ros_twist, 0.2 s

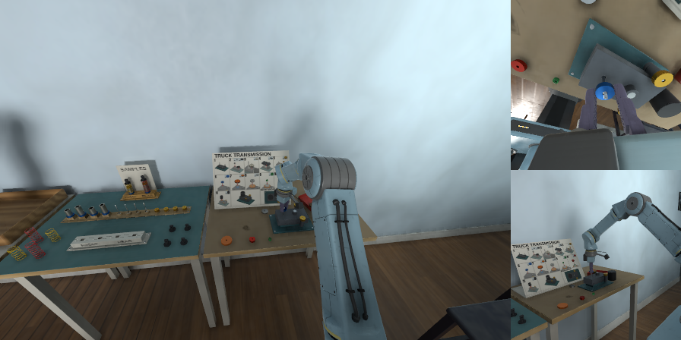R 652 -23 904, 0 1 -100, 65 -76 -1, 25. Camera 30 174 1489, 86 -10 -51, -11 -99 0

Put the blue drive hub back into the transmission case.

twist: {linear: {x: 0.000, y: 0.000, z: -0.028}, angular: {x: 0.00, y: 0.00, z: 0.00}}
gripper: {position: 0.000}
